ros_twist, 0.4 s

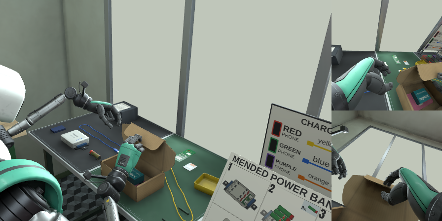R 558 1 156, 90 40 -19, 20 0 98, 22, tips 15 31 124, 21 66 125, 5 70 126, -10 41 59, -22 40 53. L 609 202 152, 0 -77 -64, -100 0 0, 25, tips 15 -27 125, 24 -67 125, 6 -67 126, -10 -40 66, -21 -39 60. Base. Camera -108 -773 751, 67 63 -40, 70 -71 5

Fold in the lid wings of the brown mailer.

right_twist: {linear: {x: 0.006, y: 0.000, z: -0.025}, angular: {x: 0.00, y: 0.00, z: 0.00}}
right_gripper: {position: 0.035}
right_thumb: {thumb_x: -0.001, thumb_y: 0.002, thumb_z: 0.003}
right_index: {index_x: 0.002, index_y: -0.004, index_z: -0.001}
right_middle: {middle_x: 0.003, middle_y: 0.005, middle_z: -0.001}
right_ring: {ring_x: 0.000, ring_y: -0.002, ring_z: 0.012}
right_little: {little_x: 0.001, little_y: -0.003, little_z: 0.010}
left_twist: {linear: {x: 0.000, y: 0.000, z: 0.000}, angular: {x: 0.00, y: 0.00, z: 0.00}}
left_gripper: {position: 0.025}
left_thumb: {thumb_x: 0.000, thumb_y: 0.000, thumb_z: 0.000}
left_index: {index_x: 0.000, index_y: 0.000, index_z: 0.000}
left_middle: {middle_x: 0.000, middle_y: 0.000, middle_z: 0.000}
left_ring: {ring_x: 0.000, ring_y: 0.000, ring_z: 0.000}
left_little: {little_x: 0.000, little_y: 0.000, little_z: 0.000}
cmd_vel: {linear: {x: 0.000, y: 0.000}, angular: {z: 0.000}}
